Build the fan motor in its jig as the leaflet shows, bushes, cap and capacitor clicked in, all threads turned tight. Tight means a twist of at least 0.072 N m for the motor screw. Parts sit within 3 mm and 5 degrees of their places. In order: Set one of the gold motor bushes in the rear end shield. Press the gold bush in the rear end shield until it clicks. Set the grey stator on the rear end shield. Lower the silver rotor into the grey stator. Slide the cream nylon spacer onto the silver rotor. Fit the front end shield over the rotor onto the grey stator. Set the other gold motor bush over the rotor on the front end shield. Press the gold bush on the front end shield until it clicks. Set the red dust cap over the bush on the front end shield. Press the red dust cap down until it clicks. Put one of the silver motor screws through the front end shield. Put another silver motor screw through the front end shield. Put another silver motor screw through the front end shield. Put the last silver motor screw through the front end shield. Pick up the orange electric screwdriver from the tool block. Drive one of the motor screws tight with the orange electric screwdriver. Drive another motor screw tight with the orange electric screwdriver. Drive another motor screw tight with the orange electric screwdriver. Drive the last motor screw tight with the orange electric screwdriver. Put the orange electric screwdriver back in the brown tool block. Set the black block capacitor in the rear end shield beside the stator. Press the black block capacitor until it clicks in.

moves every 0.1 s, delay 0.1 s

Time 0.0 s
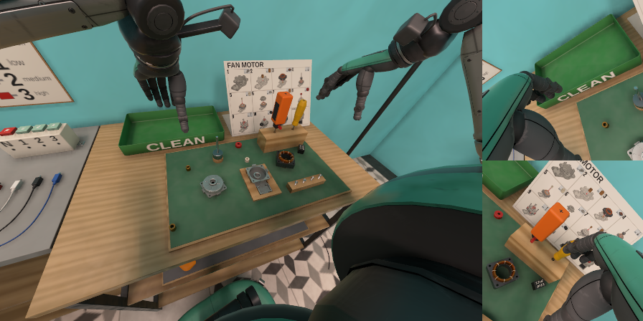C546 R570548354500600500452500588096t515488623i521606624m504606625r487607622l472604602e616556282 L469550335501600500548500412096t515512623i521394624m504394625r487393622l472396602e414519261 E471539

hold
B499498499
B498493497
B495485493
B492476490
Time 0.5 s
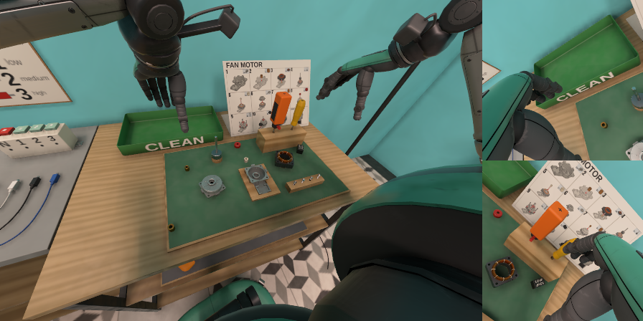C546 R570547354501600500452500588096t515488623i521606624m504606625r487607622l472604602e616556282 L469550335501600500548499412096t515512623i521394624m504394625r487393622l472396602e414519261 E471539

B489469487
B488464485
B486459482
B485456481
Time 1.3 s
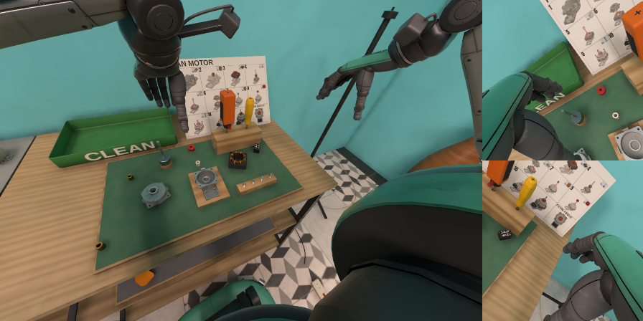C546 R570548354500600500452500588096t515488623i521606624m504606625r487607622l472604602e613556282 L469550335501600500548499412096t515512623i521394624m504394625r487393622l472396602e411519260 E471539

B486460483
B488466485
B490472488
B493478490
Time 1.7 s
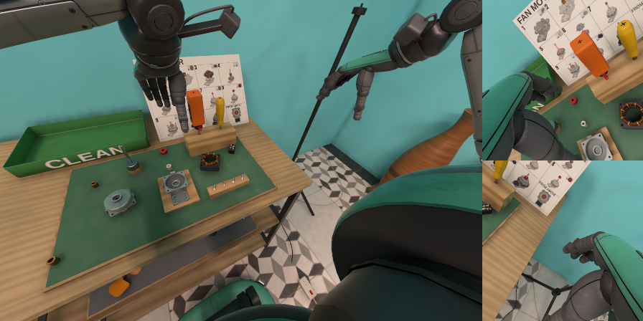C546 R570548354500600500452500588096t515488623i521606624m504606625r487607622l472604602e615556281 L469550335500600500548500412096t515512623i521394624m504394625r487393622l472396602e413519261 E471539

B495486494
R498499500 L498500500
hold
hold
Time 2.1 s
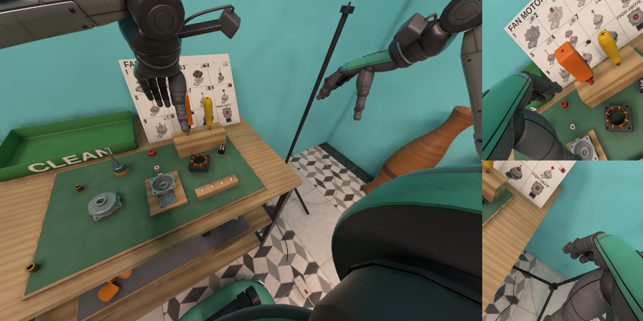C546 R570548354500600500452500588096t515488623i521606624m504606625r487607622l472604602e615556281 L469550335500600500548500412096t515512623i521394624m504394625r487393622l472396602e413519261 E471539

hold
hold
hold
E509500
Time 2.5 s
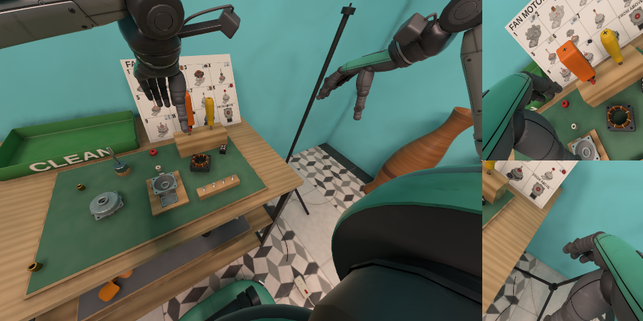C546 R570548354500600500452500588096t515488623i521606624m504606625r487607622l472604602e616556282 L469550335501600500548499412096t515512623i521394624m504394625r487393622l472396602e414519261 E471539

E532500
E564500
E591501
E601501
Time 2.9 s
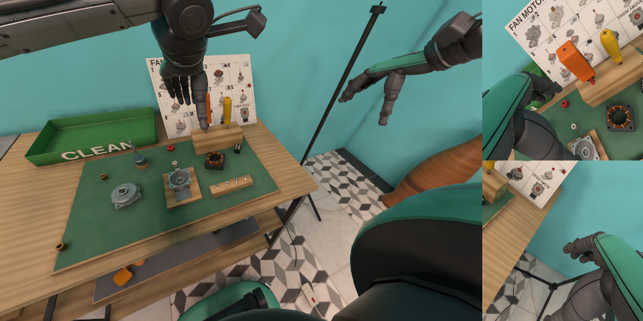C546 R581547347500600500461500592096t515488623i521606624m504606625r487607622l472604602e620556271 L479550337501600500540499408096t515512623i521394624m504394625r487393622l472396602e417519270 E477539

E588501
E558500
hold
hold
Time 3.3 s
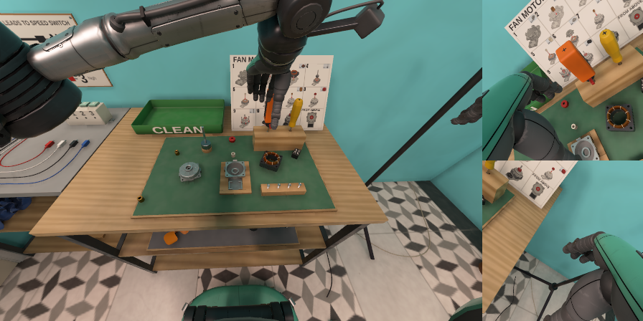C547 R618547310500600500497500600096t515488623i521606624m504606625r487607622l472604602e626556225 L519550338501600500504499400096t515512623i521394624m504394625r487393622l472396602e437519297 E498539

hold
hold
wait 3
L499500500499501500500
L496502499497504500500
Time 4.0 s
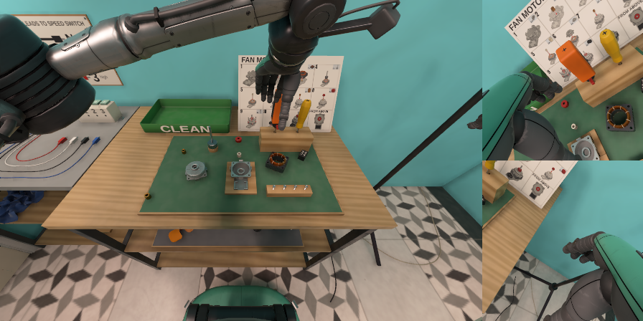C547 R621547306500600500501500600096t515488623i521606624m504606625r487607622l472604602e626556220 L523550337501600499500499400096t515512623i521394624m504394625r487393622l472396602e439519300 E500539

L493503498495507500500e491511501
L488505498492511501500e489519502
L484507498490515500500e484524501
L479509498489519499500e480528500
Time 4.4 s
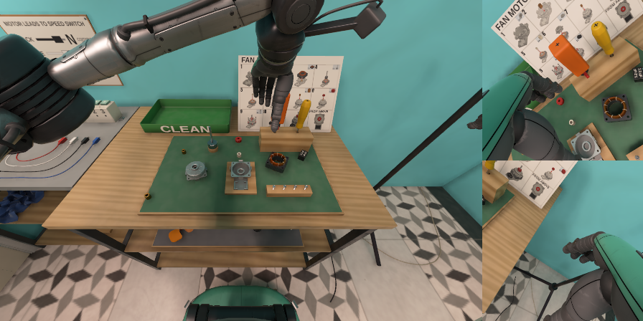C547 R621547306500600500501500600096t515488623i521606624m504606625r487607622l472604602e626556220 L520552336499600491488491401096t515512623i521394624m504394625r487393622l472396602e436523300 E500539

L474509499489521498500e476532497
L468511500490524497500e475536495
L462511502492526496500e473537491
L457514503494527495500e470539487
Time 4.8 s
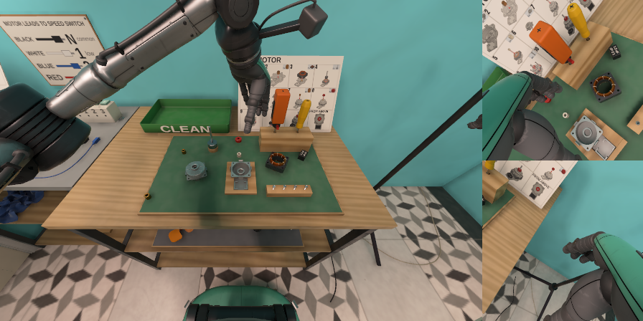C547 R621547306500600500501500600096t515488623i521606624m504606625r487607622l472604602e626556220 L509556336498597477458478412096t515512623i521394624m504394625r487393622l472396602e427535299 E500539

L452515504496527494500e469537482
L448517504499527493500e468536478
L446517503503526493500e469533475
L446519502506524493500e470531473
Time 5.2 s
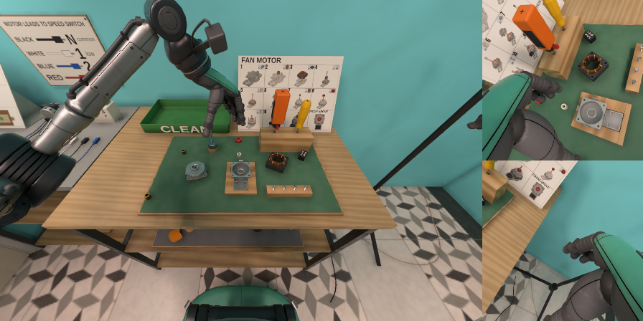C547 R621547306500600500501500600096t515488623i521606624m504606625r487607622l472604602e626556220 L489562337497597475427481434096t515512623i521394624m504394625r487393622l472396602e414551292 E500539

L447518501507522494500e473526472
L449517500508520496500e475521472
L453514498509517497500e478516473
L459513497510515498500e481512475
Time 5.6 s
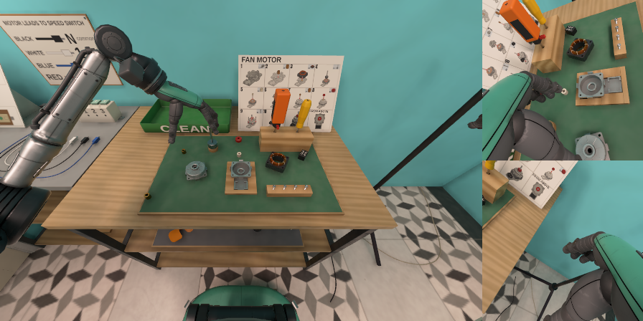C547 R621547305500600500501500600096t515488623i521606624m504606625r487607622l472604602e626556220 L467569338499599486410493457096t515512623i521394624m504394625r487393622l472396602e403561281 E500539

L465510497509513499500e484508478
L472508498507510500500e488505483
L480505498505507500500e492504488
L488503499503504500500
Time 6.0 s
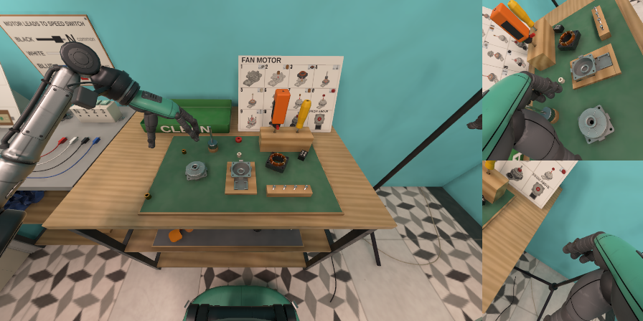C547 R621547306500600500501500600096t515488623i521606624m504606625r487607622l472604602e626556220 L454574337500600498404500472096t515512623i521394624m504394625r487393622l472396602e396566272 E500539

L495501499
hold
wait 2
R499501501500499500500
R498504502500498501500
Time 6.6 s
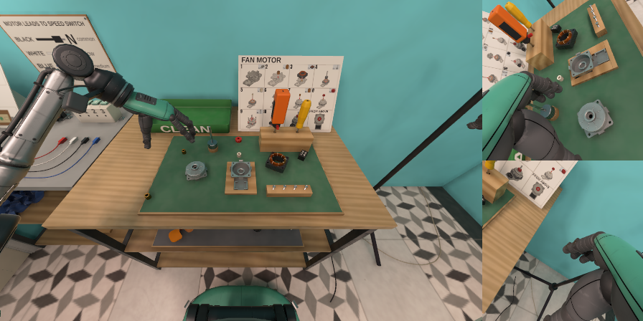C547 R621547306500600500501500600096t515488623i521606624m504606625r487607622l472604602e626556220 L452574337500600500403500474096t515512623i521394624m504394625r487393622l472396602e395566270 E500539

R496508504499496502500e499505505
R494513506498494503500e498509508
R491516509498491503500e497513510
R488518512499489504500e495515513
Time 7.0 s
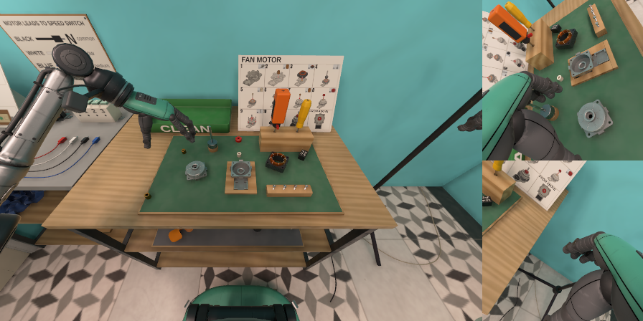C547 R619550307498600499497501600096t515488623i521606624m504606625r487607622l472604602e626557222 L452574337500600500403500474096t515512623i521394624m504394625r487393622l472396602e395566270 E500539

R484521514499487504500e494516514
R479522516499485504500e494516517
R474523519500483505500e493516520
R468522522500481505500e492516524
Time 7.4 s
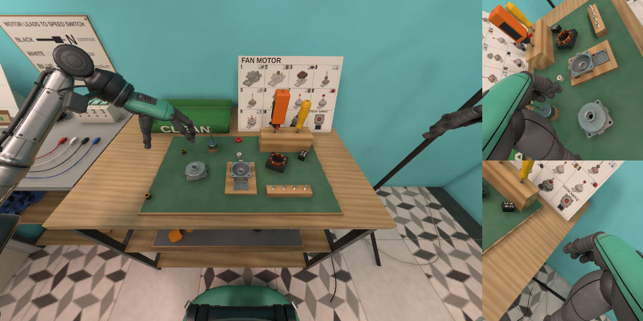C547 R613559313493600495478503597096t515488623i521606624m504606625r487607622l472604602e624563228 L452574337500600500403500474096t515512623i521394624m504394625r487393622l472396602e395566270 E500539

R463520523501479504500e490514527
R458518523502477503500e489513530
R454516523503476503500e488512531
R451513522503476502500e488509533
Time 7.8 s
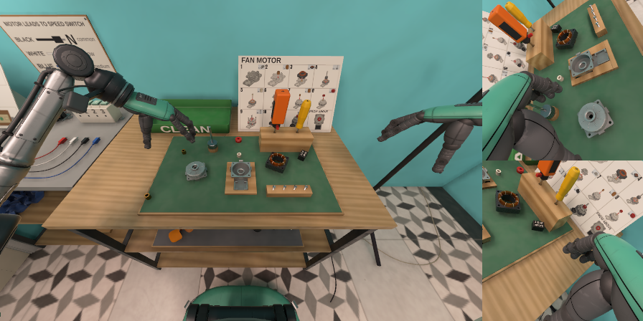C547 R598568322489599493450501587096t515488623i521606624m504606625r487607622l472604602e620569238 L452574337500600500403500474096t515512623i521394624m504394625r487393622l472396602e395566270 E500539

R450510521503476501500e488505534
R450507519504476499500e488502533
R451505516505477498500e488499531
R454503513505478498500e488497529
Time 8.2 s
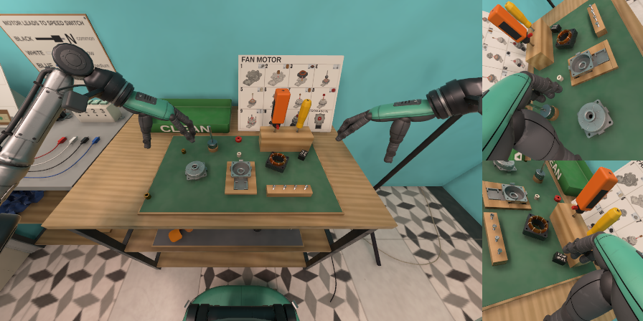C547 R578572330491599493424498565096t515488623i521606624m504606625r487607622l472604602e616571252 L452574337500600499403500474096t515512623i521394624m504394625r487393622l472396602e395566270 E500539

R459502510504480498500e489495526
R464501508504483498500e490494523
R469501506504485497500e492493519
R475501504503488497500e493494515
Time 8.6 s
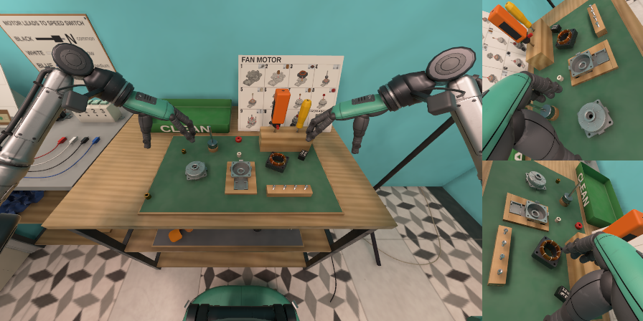C547 R561573335496600497409498541096t515488623i521606624m504606625r487607622l472604602e611569263 L452574337500600500403500474096t515512623i521394624m504394625r487393622l472396602e395566270 E500539

R482500502502491498500e495495511
R488500501502494499500e497496507
R494500501501497500500
hold
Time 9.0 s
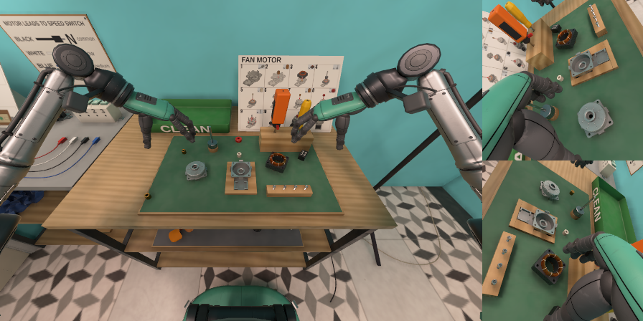C547 R553574336500600500404500527096t515488623i521606624m504606625r487607622l472604602e609566268 L452574337500600500403500474096t515512623i521394624m504394625r487393622l472396602e395566270 E500539

R500500500500500500500
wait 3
Li499500500m500504500
Li498500500m500524497r500516501l500505503
Li496500500m501550480r500544493l502529507
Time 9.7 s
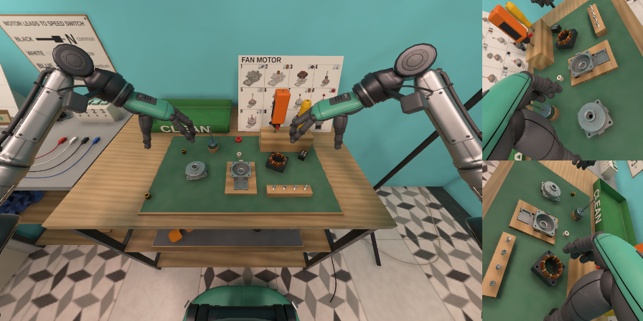C547 R553574337500600500404500526096t515488623i521606624m504606625r487607622l472604602e608566269 L452574337500600500403500474096t515512623i521394624m504394625r487393622l472396602e395566270 E500539

Li495500500m502554456r502561465l507558492
Lm502533457r503546448l507558462
Lm501511475r502518458l503532453
Lm500502493r501503482l500505469
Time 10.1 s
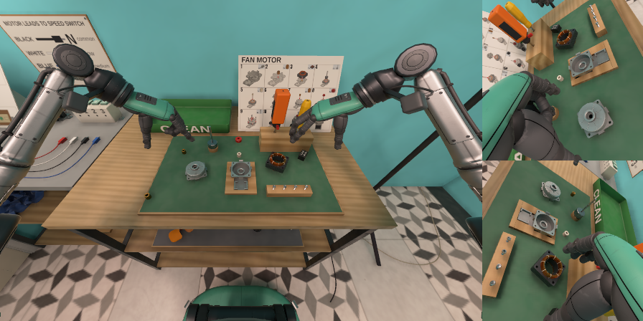C547 R553574337500600500404500526096t515488623i521606624m504606625r487607622l472604602e608566269 L452574337500600500403500474072t515512623i516395624m506454585r489457588l478455593e395566270 E500539

Lm500501495l500498488
Lt500499501i500502501r500500496l501499496
L499502502t500493501i500507501r500500496
L498504505501499500500t500489501i500512501
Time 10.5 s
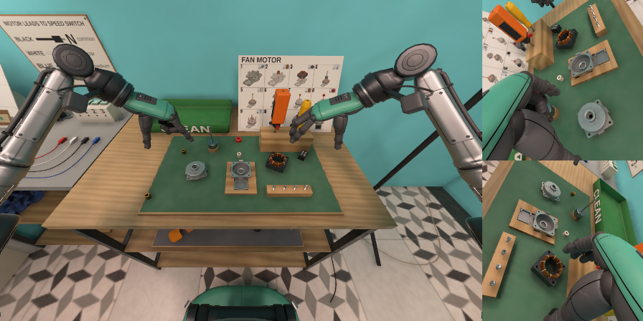C547 R553574337500600500404500526096t515488623i521606624m504606625r487607622l472604602e608566269 L452574337500600500403500474071t515512623i515397625m506456575r490460569l478461560e395566270 E500539

L498507508501498500500t500486501i500512500
L498508509500497500500i500511500
L498509511500496500500i500511500
L497510513500496500500t500497498i500511500
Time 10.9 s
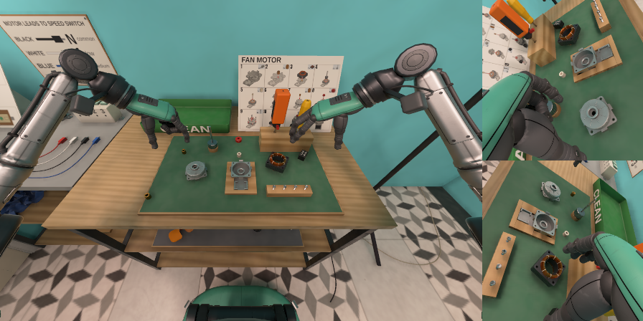C547 R553574337500600500404500526096t515488623i521606624m504606625r487607622l472604602e608566269 L451577340500600500404500472048t515497626i515412626m506457574r490460566l479461560e395567270 E500539

L497511514500496500500t500492500i500511500
L496512515500495501500t500489500i500512500
L497513515501495500500t500489500i500505500
L497514516501495500500t500490500i500505500
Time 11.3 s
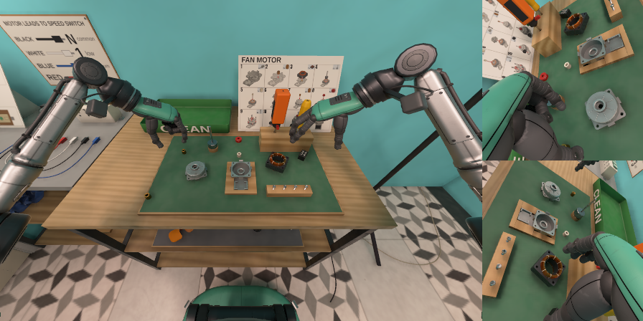C547 R553574337500600500404500526096t515488623i521606624m504606625r487607622l472604602e608566269 L450581345500600499406500466033t515489625i515426626m506457574r490460566l479461560e397568271 E500539

L496514515500495500500t500490500
L496514516500494500500t500495499i500509498r500500499
L497514515500495500500t500500499i500501500
L497515515501495500500t500498500
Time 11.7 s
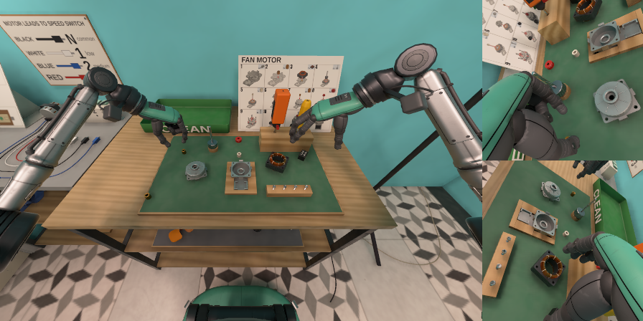C547 R553574337500600500404500526096t515488623i521606624m504606625r487607622l472604602e608566269 L449586351500600500408500460020t515479625i516431626m506457574r490460566l479461560e399569273 E500539

L497515514501495501500t501486497i502511497m500500499r500500499l500500499
L497516513501495501500t500500501i500499500m500500501r500500501l500501500
L497515512500495500500t500501501m500500501r500500501l500500501
L497514511500495500500i498493501l500500501
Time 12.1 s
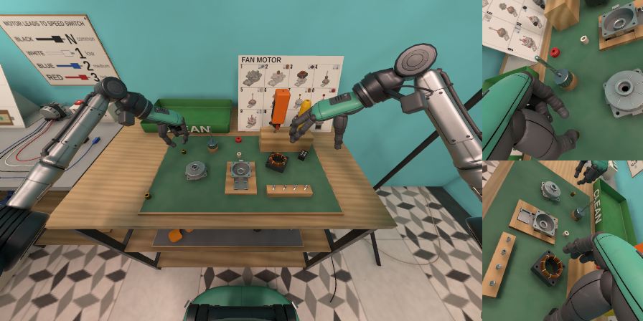C547 R553574337500600500404500526096t515488623i521606624m504606625r487607622l472604602e608566269 L447593358500600500412500453008t516471623i517439624m506457574r490460565l479461559e401570274 E500539

L498513509500496500500
L498512508501497500500
L498510507501497500500
L499508506501497500500
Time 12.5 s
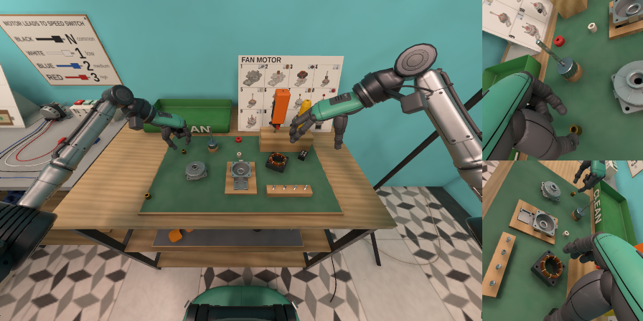C547 R553574337500600500404500526096t515488623i521606624m504606625r487607622l472604602e608566269 L447598361500600499414499448016t515475625i515432625m506457575r490460566l479461560e403571274 E500539

L499507504500498500500
L499506503500498500500
L499504502
hold
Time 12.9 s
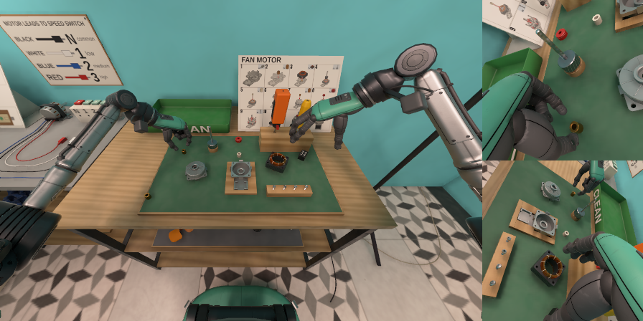C547 R553574337500600500404500526096t515488623i521606624m504606625r487607622l472604602e608566269 L446602364500600500416500445016t515475625i515432625m506457575r490460566l479461560e404572275 E500539

L500500500
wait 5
L500499500
hold
hold
hold
L499505499
L499510498
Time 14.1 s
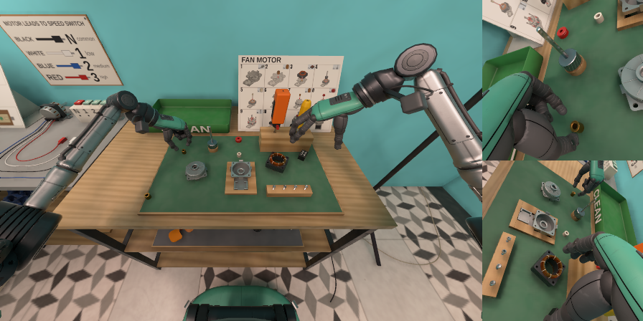C547 R553574337500600500404500526096t515488623i521606624m504606625r487607622l472604602e608566269 L446603364500600500417500445016t515475625i515432625m506457575r490460566l479461560e404572275 E500539

L499514498
L500512499
L500507500
hold
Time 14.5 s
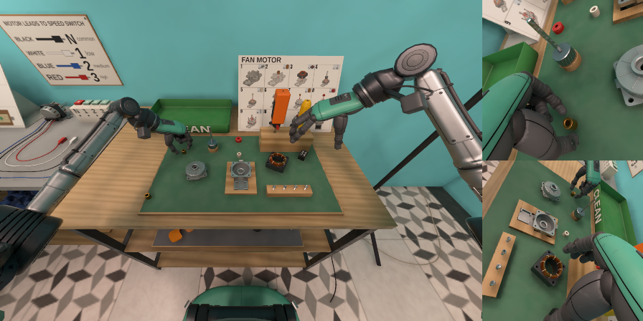C547 R553574337500600500404500526096t515488623i521606624m504606625r487607622l472604602e608566269 L446607363500600500417500445016t515475625i515432625m506457575r490460566l479461560e404574273 E500539

hold
Lt500496500i500501501
Lt500494500i500504501
Lt499494500i500505500
Lt500495500i501507500
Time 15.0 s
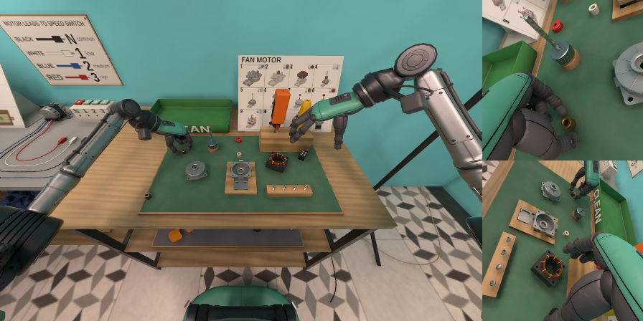C547 R553574337500600500404500526096t515488623i521606624m504606625r487607622l472604602e608566269 L446608364500600500417500445012t515472625i515433626m506457575r490460566l479461560e404574273 E500539

Lt500495500i501507500
Lt500495500i501506500
Lt500499499
Lt500495498i500506498m500500499r500500499l500500499
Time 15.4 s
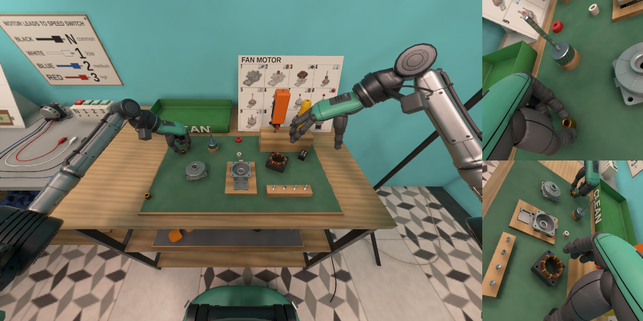C547 R553574337500600500404500526096t515488623i521606624m504606625r487607622l472604602e608566269 L446608364500600500417500445004t515467625i516440626m506457575r490460566l479461560e404574273 E500539

Lt501492497i501509497m500500497r500500497l501500497
Li501507497
Lt500491498i501508498m500500497r500500497l501499497
Lt500492498m500500497r500500497l501500497
